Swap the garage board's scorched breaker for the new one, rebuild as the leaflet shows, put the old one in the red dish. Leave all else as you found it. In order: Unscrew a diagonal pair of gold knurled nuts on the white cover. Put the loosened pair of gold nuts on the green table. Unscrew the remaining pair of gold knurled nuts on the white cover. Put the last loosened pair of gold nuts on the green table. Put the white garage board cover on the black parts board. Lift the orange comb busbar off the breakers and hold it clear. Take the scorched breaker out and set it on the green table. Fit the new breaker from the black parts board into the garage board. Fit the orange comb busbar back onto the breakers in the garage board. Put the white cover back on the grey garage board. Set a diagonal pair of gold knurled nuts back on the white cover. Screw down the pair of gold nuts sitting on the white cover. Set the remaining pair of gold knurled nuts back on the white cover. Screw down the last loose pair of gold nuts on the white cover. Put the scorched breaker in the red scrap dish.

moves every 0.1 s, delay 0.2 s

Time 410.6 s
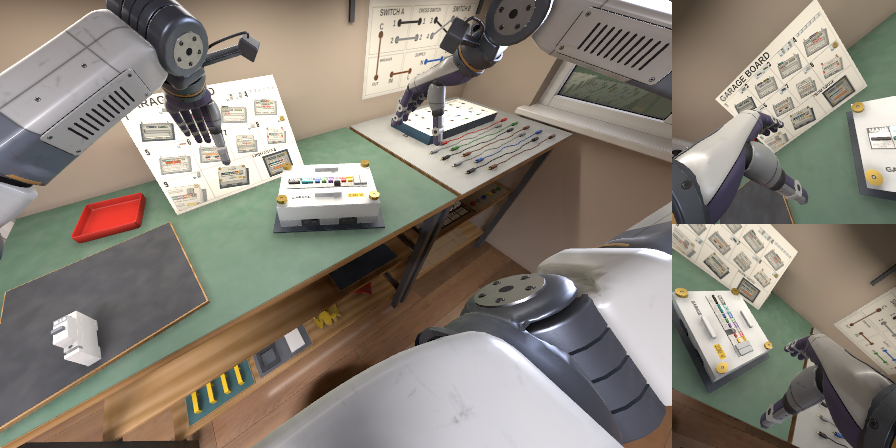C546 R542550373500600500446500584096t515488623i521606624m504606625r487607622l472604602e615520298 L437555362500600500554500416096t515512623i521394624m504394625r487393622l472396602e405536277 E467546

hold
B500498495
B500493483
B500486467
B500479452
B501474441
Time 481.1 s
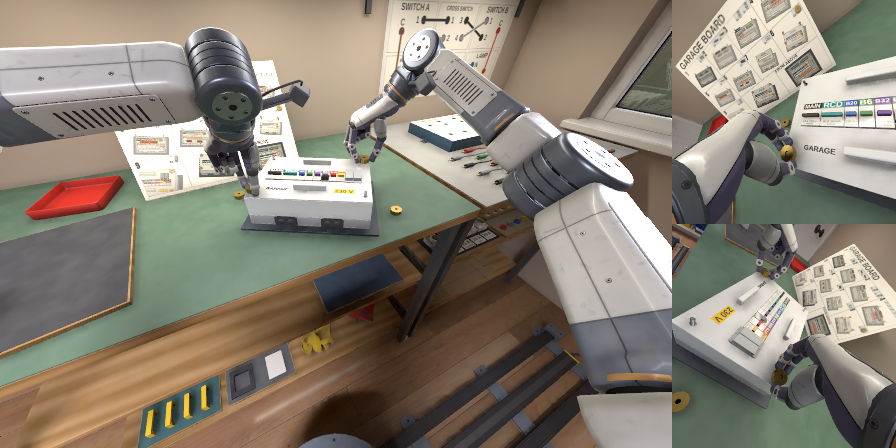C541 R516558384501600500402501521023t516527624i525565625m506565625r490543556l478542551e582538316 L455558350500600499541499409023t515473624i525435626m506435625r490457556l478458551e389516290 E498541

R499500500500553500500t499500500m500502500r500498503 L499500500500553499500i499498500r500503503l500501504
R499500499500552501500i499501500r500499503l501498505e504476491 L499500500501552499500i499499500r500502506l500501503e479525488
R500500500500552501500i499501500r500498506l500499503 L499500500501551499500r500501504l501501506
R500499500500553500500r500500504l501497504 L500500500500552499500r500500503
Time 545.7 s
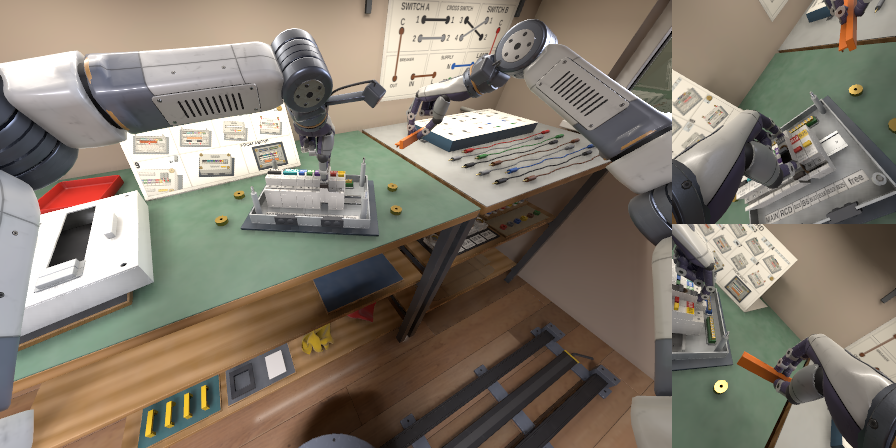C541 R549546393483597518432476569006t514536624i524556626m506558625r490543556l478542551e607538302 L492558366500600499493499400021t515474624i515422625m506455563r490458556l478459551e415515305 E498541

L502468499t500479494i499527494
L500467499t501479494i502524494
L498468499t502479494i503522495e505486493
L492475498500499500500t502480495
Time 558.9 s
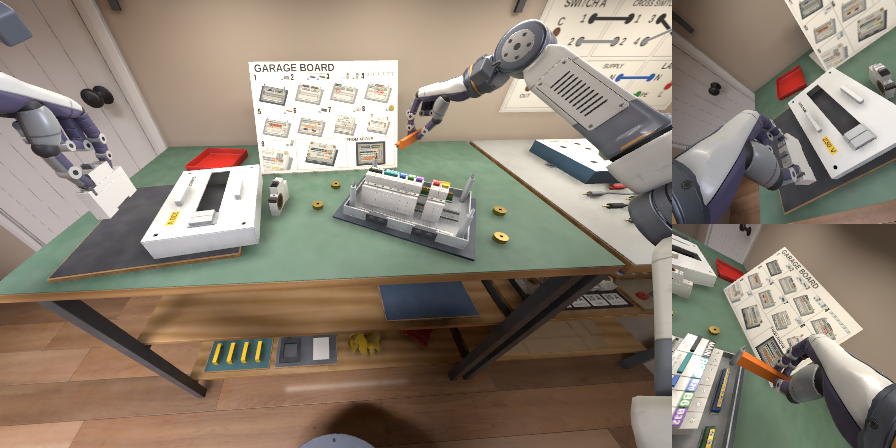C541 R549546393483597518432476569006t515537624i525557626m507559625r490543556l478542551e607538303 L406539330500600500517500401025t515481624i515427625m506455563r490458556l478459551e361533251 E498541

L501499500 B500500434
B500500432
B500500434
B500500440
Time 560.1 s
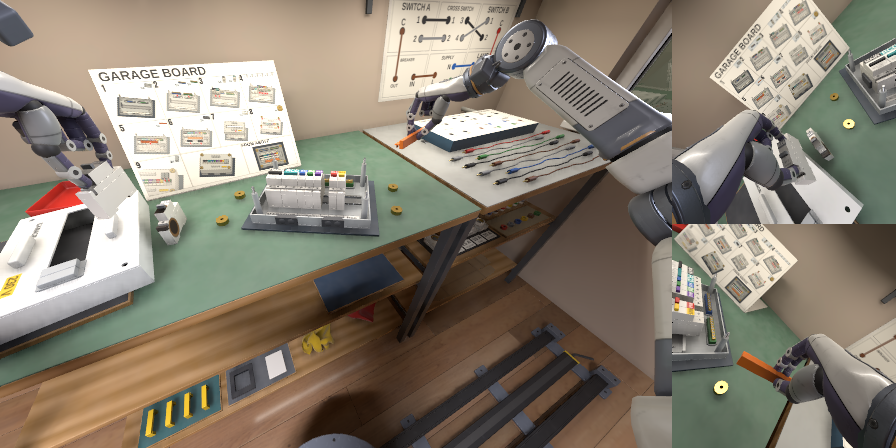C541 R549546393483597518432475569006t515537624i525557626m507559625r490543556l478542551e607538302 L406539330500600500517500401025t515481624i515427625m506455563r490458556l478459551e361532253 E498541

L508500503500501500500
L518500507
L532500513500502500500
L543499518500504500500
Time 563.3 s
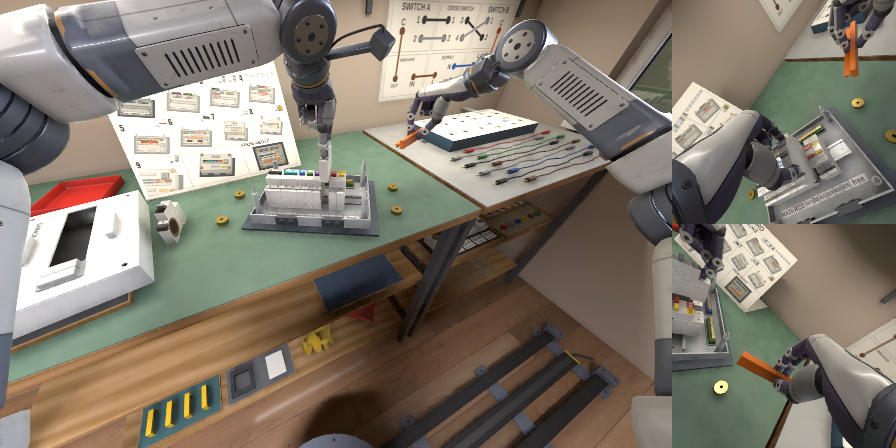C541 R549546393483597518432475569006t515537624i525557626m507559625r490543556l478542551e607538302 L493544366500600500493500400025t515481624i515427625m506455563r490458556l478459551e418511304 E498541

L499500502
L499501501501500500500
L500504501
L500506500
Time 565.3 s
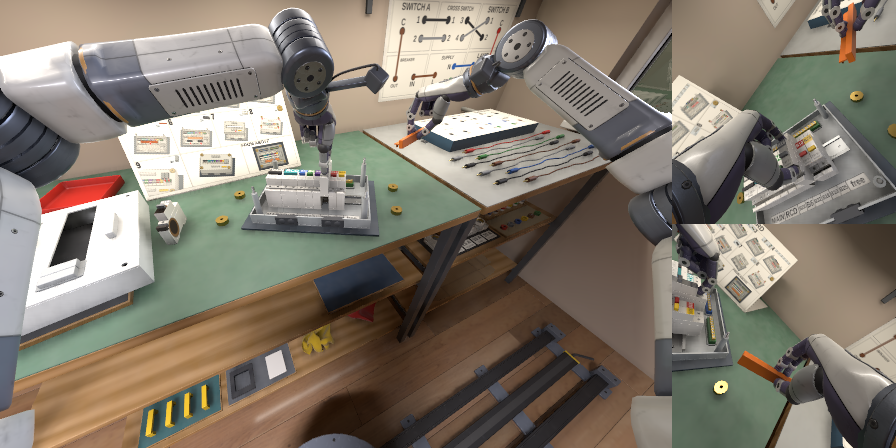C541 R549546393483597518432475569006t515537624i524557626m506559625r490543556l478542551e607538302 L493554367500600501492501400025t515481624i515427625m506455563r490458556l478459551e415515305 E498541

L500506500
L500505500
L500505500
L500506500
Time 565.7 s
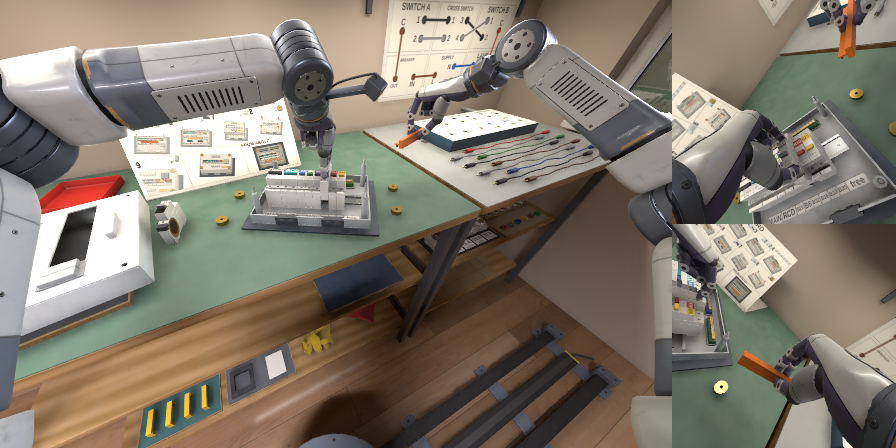C541 R549546393483597518432475569006t515537624i524557626m506559625r490543556l478542551e607538302 L493556367500600501492501400025t515481624i515427625m506455563r490458556l478459551e415516306 E498541

L500506500
L500506500
L500505500
L500505499
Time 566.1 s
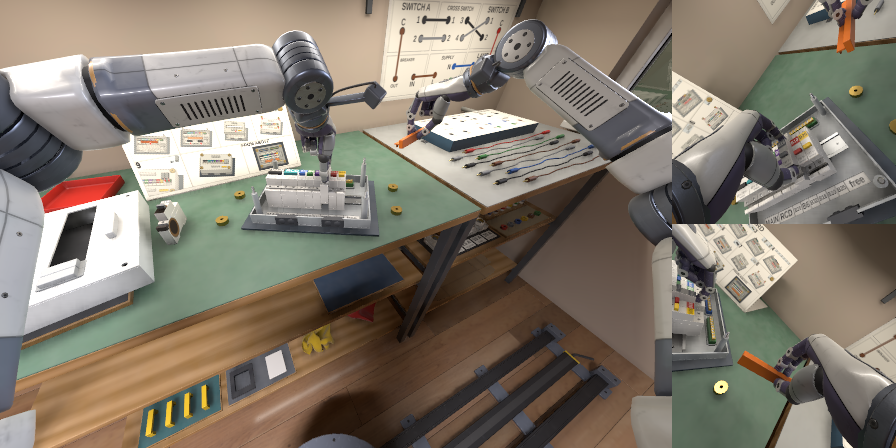C541 R549546393483597518432475569006t515537624i524557626m506559625r490543556l478542551e607538302 L493559367500600501492501400025t515481624i515427625m506455563r490458556l478459551e415517306 E498541

L500505499
L500506500
L500506500
Rt502517493m500493497 L500505500
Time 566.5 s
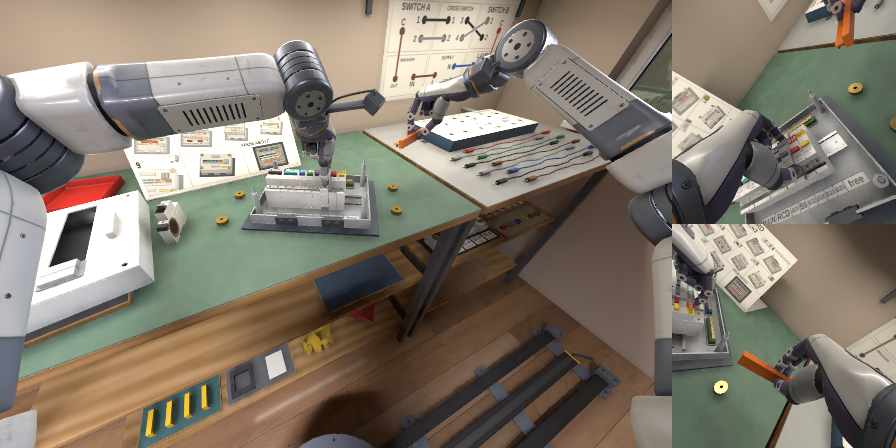C541 R549546393483597518432475569006t515537624i524557626m506559625r490543556l478542551e607538302 L493561367500600500492501400025t515481624i515427625m506455563r490458556l478459551e414518306 E498541

hold
hold
hold
L500504500t503472492i504526493r500499500
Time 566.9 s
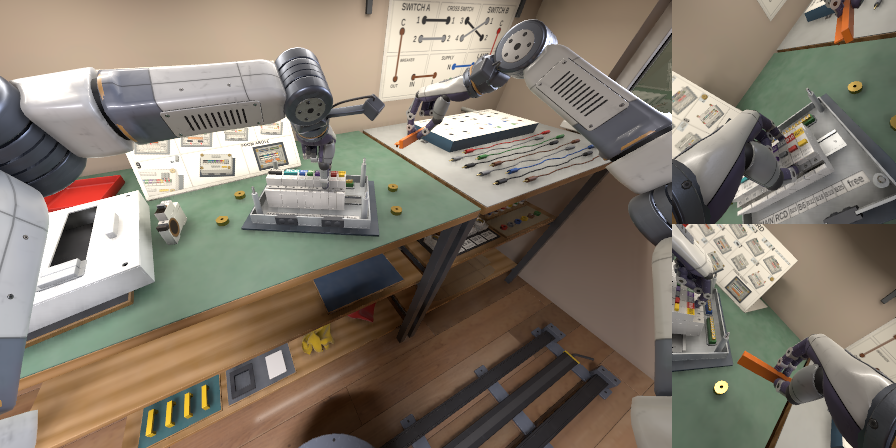C541 R549546393483597518432475569006t515537624i524557626m506559625r490543556l478542551e607538302 L493562367501600501492501400025t515481624i515427625m506455563r490458556l478459551e414518307 E498541

L500505500t503464488i505534488
L500507500
L501509501t503464488i505535488
L500510501
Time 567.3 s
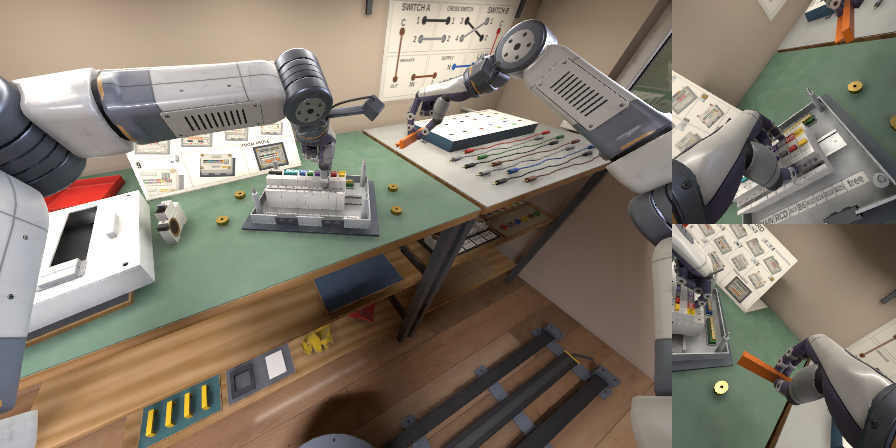C541 R549546393483597518432475569006t515537623i524557626m507559625r490543556l478542551e607538302 L493563367501600501492501400024t515480624i515427625m506455563r490457556l478459551e414519307 E498541

L500512501
L500514501
L500515501t504465488i506536487
L500517501
L500518501
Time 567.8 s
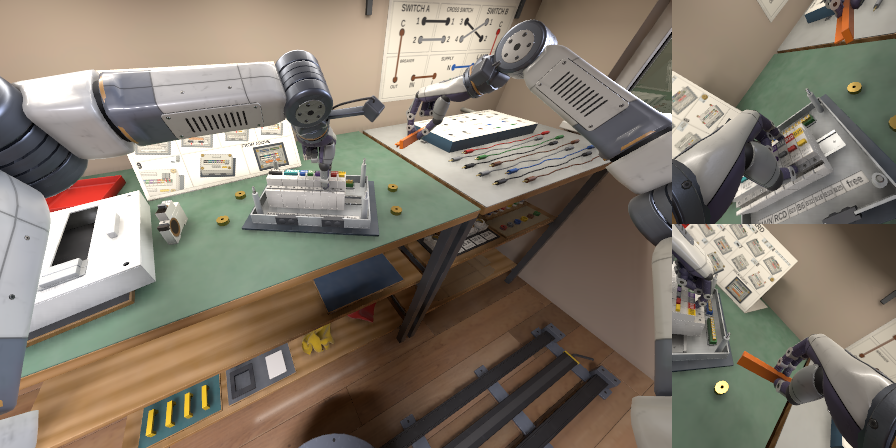C541 R549546393483597518432475569006t515537623i524557626m507559625r490543556l478542551e607538303 L493563367501600502492502400024t514480624i514427625m506455563r490457556l478459551e414519308 E498541

hold
hold
L503514501
L503511501
L503508501
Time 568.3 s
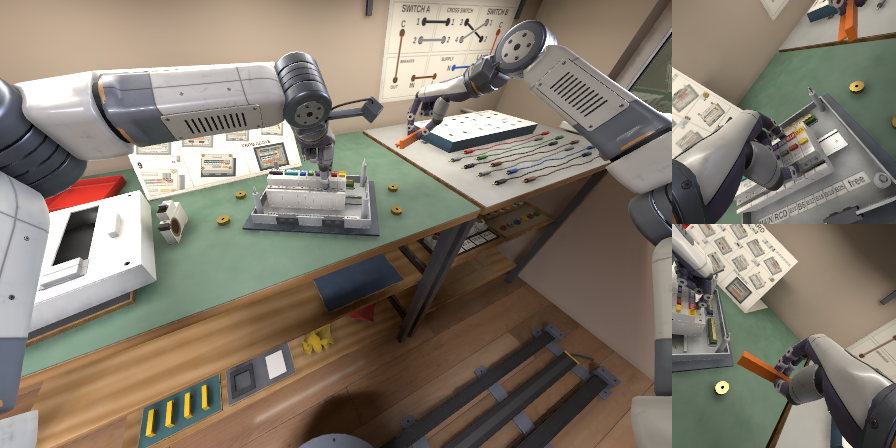C541 R549546393483597518432475569006t515537623i524557626m507559625r490543556l478542551e607538303 L493563367501600502493502400024t517480624i518427626m506455563r490457556l478459551e414519308 E498541

L503504501e502498500
L503501501e502497499
L503498501e501497499
L503498500
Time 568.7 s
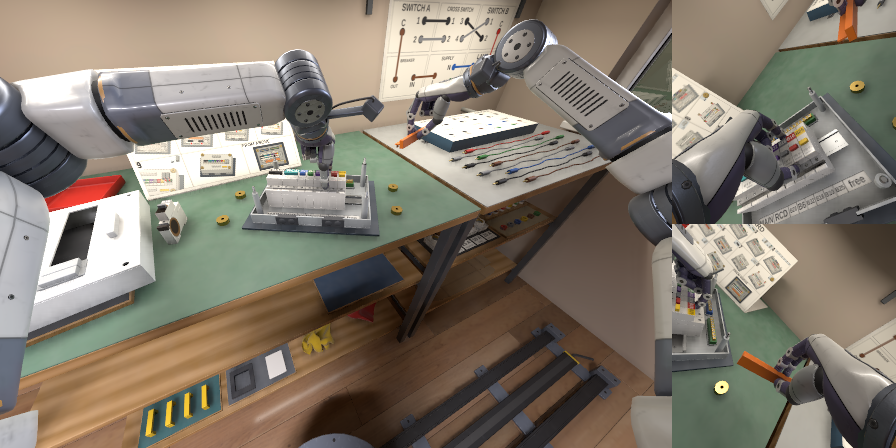C541 R549546393483597518432475569006t515537623i524557626m507559625r490543556l478542551e607538302 L493563367500600501493501400024t517480624i519427626m506455563r490457556l478459551e414518307 E498541

L503498500
hold
hold
L501499500500500500500
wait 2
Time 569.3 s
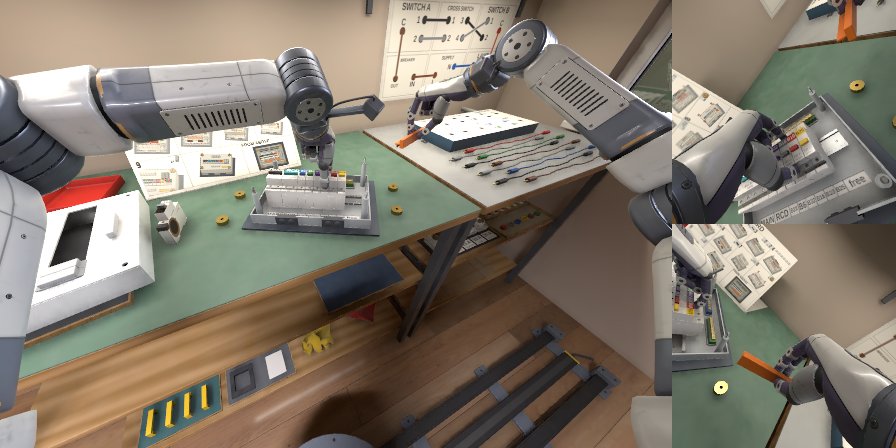C541 R549546393483597518432476569006t515537623i524557626m507559625r490543556l478542551e607538302 L492563367500600501493501400024t517481624i519428626m506455563r490457556l478459551e415518306 E498541

hold
L500500500500500500500
hold
hold
hold
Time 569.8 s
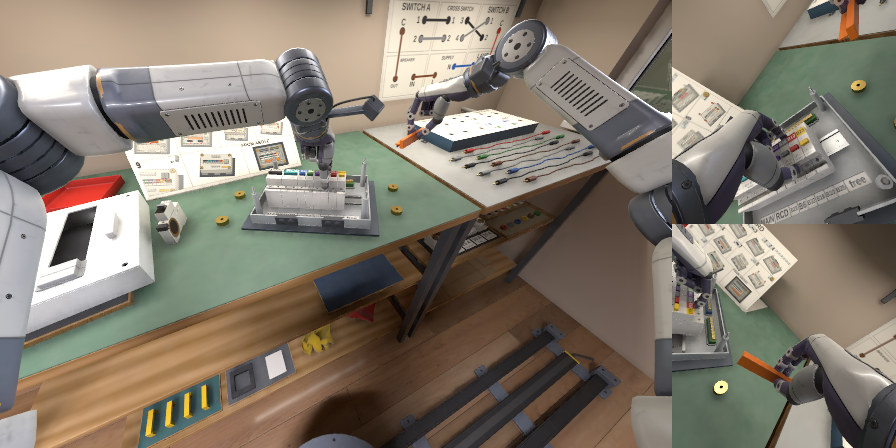C541 R549546393483597518432475569006t515537623i524557626m507559625r490543556l478542551e607538302 L492563367500600501494501400024t517481624i520428626m506455563r490457556l478459551e414518306 E498541

Lt501474493i499526491
Lt500492499i499508499
Lt500501500i501499500
Lt501503500i502497500
Lt501506500i502495500m500500501
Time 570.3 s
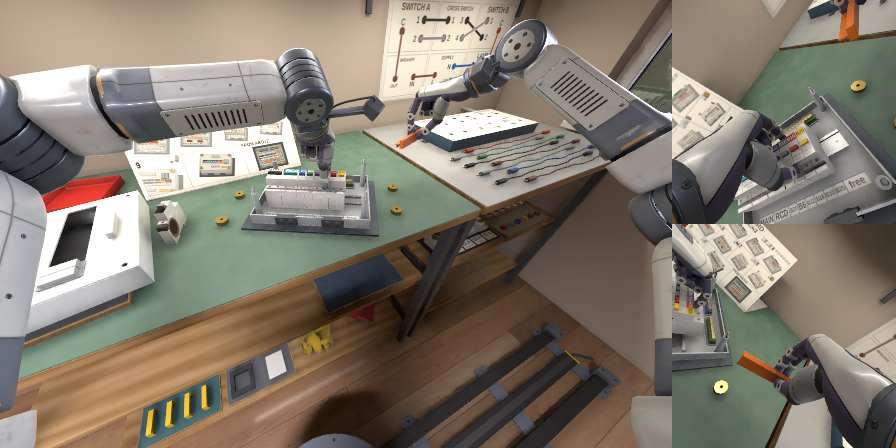C541 R549546393483597518432475569006t515537623i524557626m507559625r490543556l478542551e607538302 L492563367500600501494501400026t517482625i518427626m506455563r490457556l478459551e414518306 E498541

Lt499509500i499490500m500501505r500502504l501502503
Lt498507500i497492500m500502507r500501504l500502505
Lt498502500i496496500m500502508r500502507l500501504
L500499500m500500506l500501502
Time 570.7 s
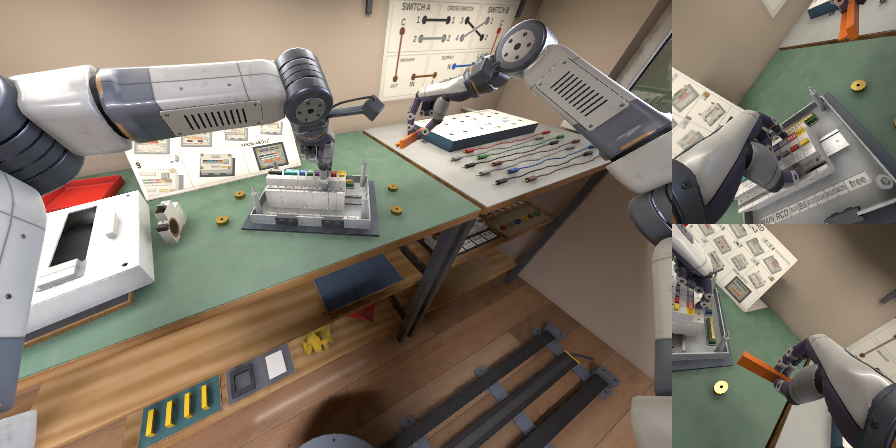C541 R549546393483597518432475569006t515537623i524557626m507559625r490543556l478542551e607538302 L492563367500600501494501400038t516490625i518417626m506456567r490459559l479460554e414518306 E498541

L501496500500501500500m500499504r500501505l500500502
L503490500500502499500r500500502
L502479500t500499500r500500502
L500470499500501500500m500500501l501500502
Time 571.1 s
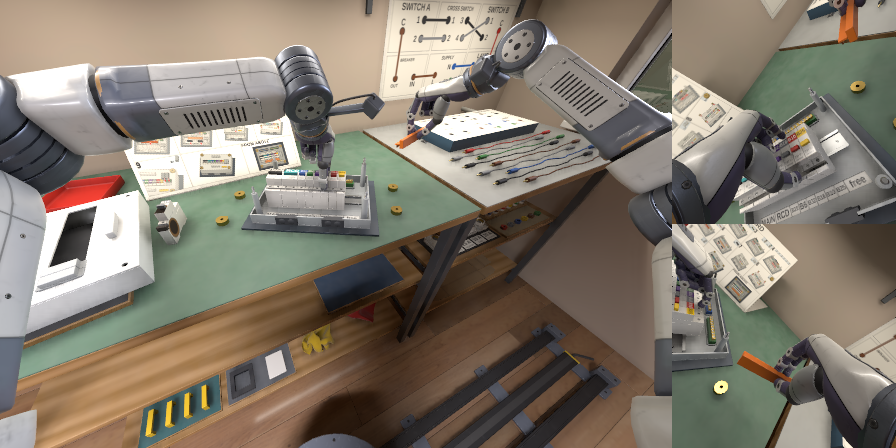C541 R549546393483597518432475569006t515537623i524557626m507559625r490543556l478542551e607538302 L493561367500600501492501400038t515489625i516417626m506456573r490460565l478461557e414517306 E498541

L498471498500502500500
R498500499 L493477497500504500500
R491500495500503501500 L483487493500506500500i499501500l500500501
R481500489501507501500 L472494489500507500500e470501487
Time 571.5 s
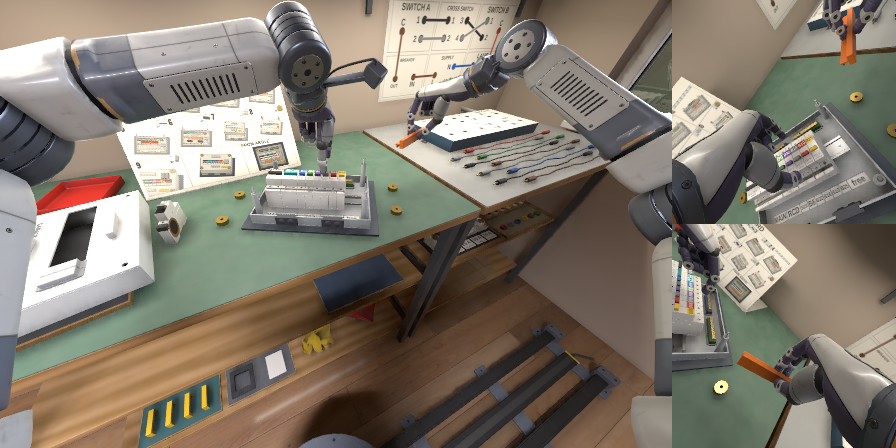C541 R548546393483597518432475569006t514537623i524557626m507559625r490543556l478542551e607538302 L492550366501600501489501401037t515489625i516417626m506456574r490460566l479461558e414514305 E498541

R469499480502511501500 L460499483500509500500e457506481
R459499474502515502500 L452499479500511500500e450511476
R454499471502517502500 L447500477500512500500e448516472
R452500470502518502500 L446500478500512500500e450518468
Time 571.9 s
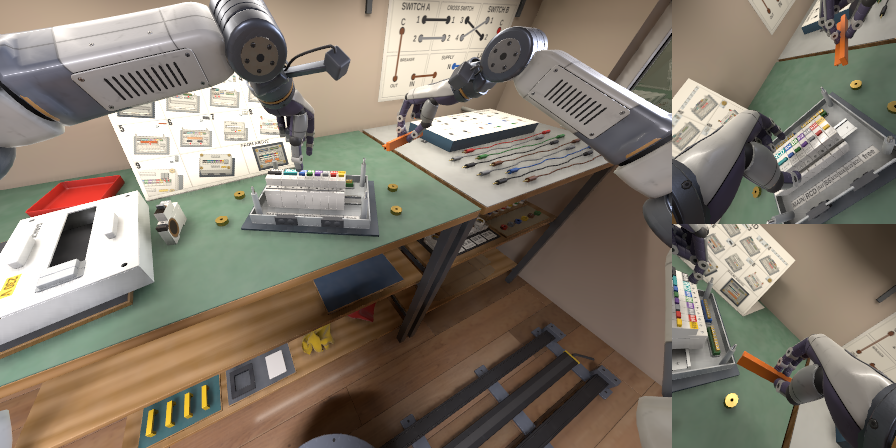C541 R537546386484596522443473578006t514537623i524557626m507559625r490543556l478542551e610535299 L477548360501600501477501403037t515489625i515418626m506456574r490460566l479461559e398517297 E498541

R451500470502518502500 L447501478500512500500e454520466
R451500470502518503500 L448500478500512500500e458521464
R451500470502518503500 L447500477499512500500e462522463
R451500470502518502500 L447500478499512500500e467522463
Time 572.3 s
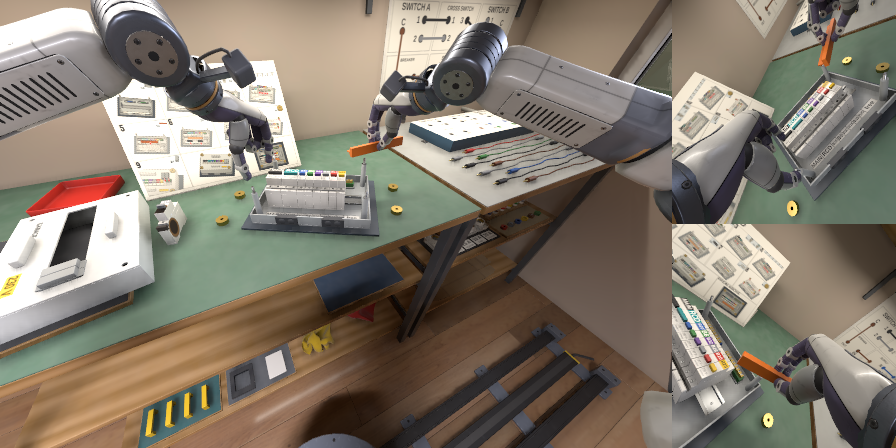C541 R517546374488595529465469588006t514537623i524557626m507559625r490543556l478542551e604528301 L455548351501600502460502408037t515489625i515418626m506456574r490460566l479461559e378525283 E498541

R451500471502518501500 L447500478500512500500e471522462
R453501472502518501500 L447500478500512500500e475521462
R458501474503516501500 L447500477500512500500e479521463
R465503478503514501500 L447500478500512500500e483518464
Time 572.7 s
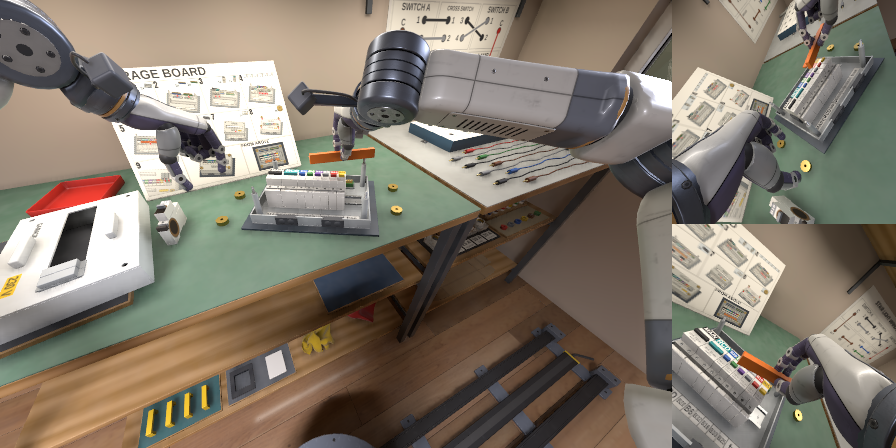C541 R497547362494594534489465593006t514537623i524557626m507559625r490543556l478542551e586518308 L433548342501600502445502416037t515489625i515418626m506456574r490460566l479461559e365534267 E498541

R474510484502513501500 L447500478500512501500
R483516490501512500500 L448499478500512501500
R492517495501509500500 L448500478500512500500
R497514498501506500500 L449500478500512500500
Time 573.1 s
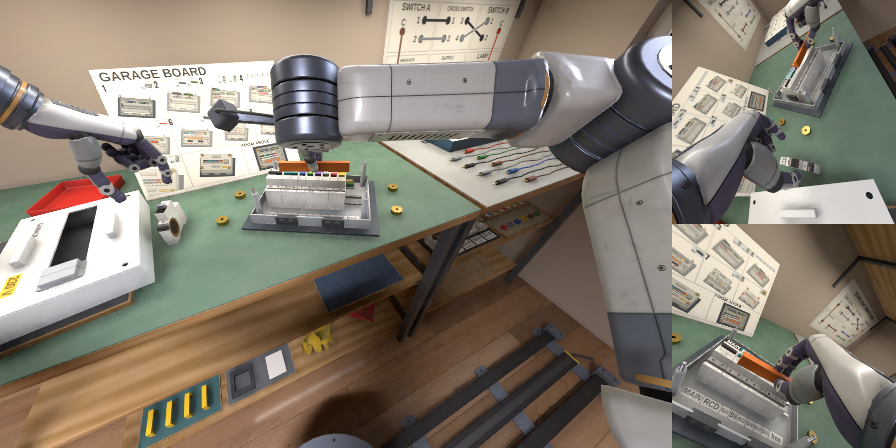C541 R486550355500592539507462592006t514537623i524557626m507559625r490543556l478542551e568514312 L411548332501600502432502427037t515489625i515418626m506456574r490460566l479461559e359541253 E498541

R500508499 L452500480500511500500
R500503500 L458501482499510501500
L467503486499509501500
L478506491500507500500
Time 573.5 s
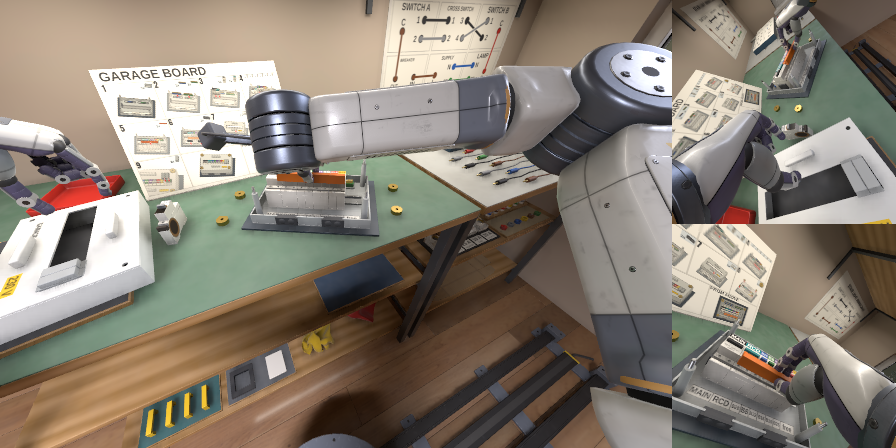C541 R485554354502592539512461591006t514537623i524557626m507559625r490543556l478542551e565515313 L391548324502600502421503439037t515489625i515418626m506456574r490460566l479461559e357546245 E498541

L487511495500505500500
L494512497500504500500
Rt503517494m499492496 L499508499
hold
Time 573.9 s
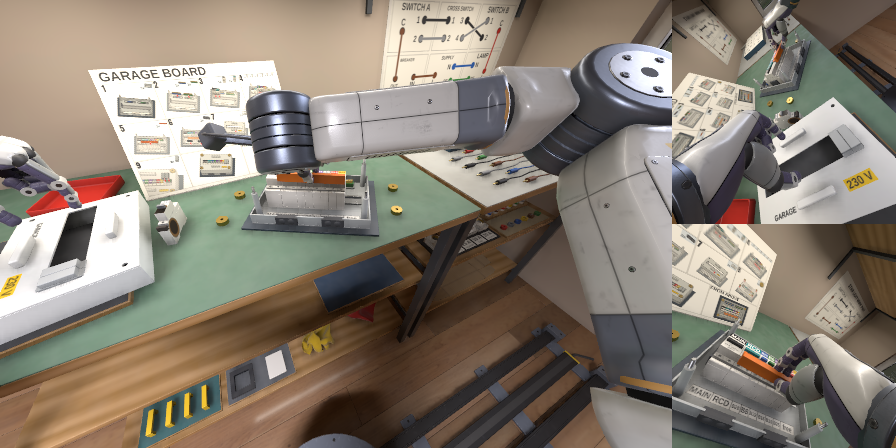C541 R485554355502592539512461591006t514537623i524557626m507559625r490543556l478542551e565515313 L384552321502600502417503445037t515489625i515418626m506456574r490460566l479461559e357547242 E498541

hold
hold
hold
hold
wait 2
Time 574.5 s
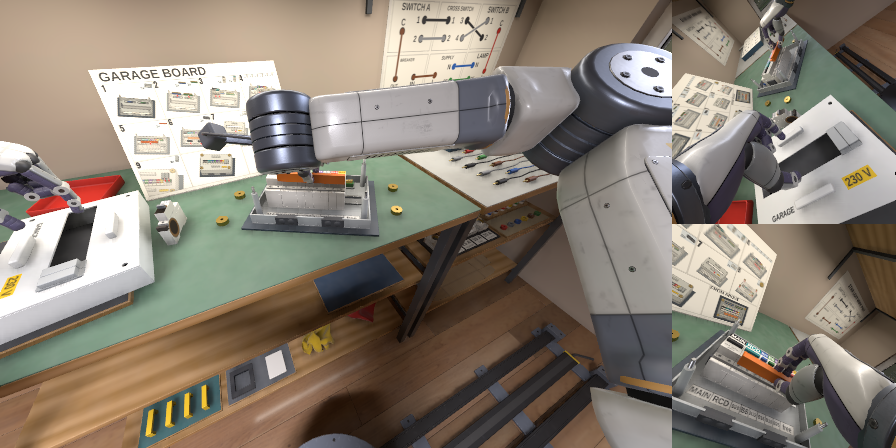C541 R485554355502592539512461591006t514537624i524557626m506558625r490543556l478542551e565515313 L384553321502600502416503446037t515489625i515418626m506456574r490460566l479461559e357548241 E498541

R500501501498500500500
R499502501497499499500
R499503501
R500505500499500500500
R500506500
R500505500
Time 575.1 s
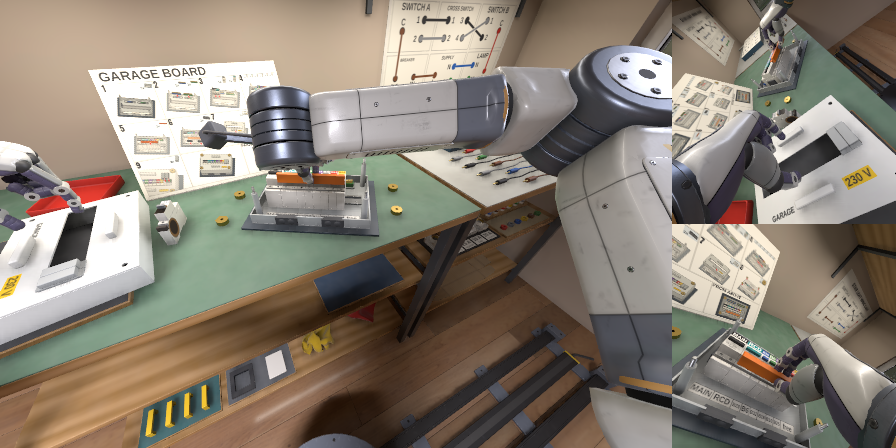C541 R485555355503593537511463592006t514537624i524557626m506558625r490543556l478542551e565516313 L384553321502600502416503446037t515489625i515418626m506456574r490460566l479461559e357548241 E498541

R500505500
R500506500
R500506500
R500505500
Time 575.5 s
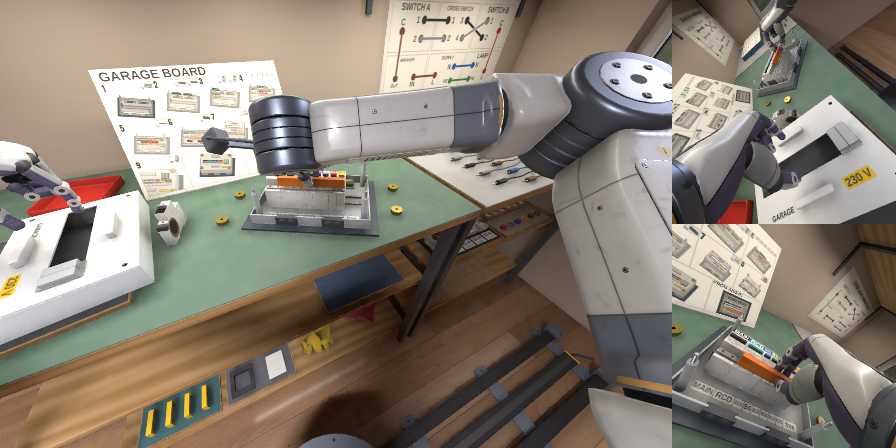C541 R485557355503593536511464592006t514537624i524557626m506558625r490543556l478542551e565517314 L384553321502600502416503446037t515489625i515418626m506456574r490460566l479461559e357548241 E498541

R500505500
R500505500
R500506500
R500506500
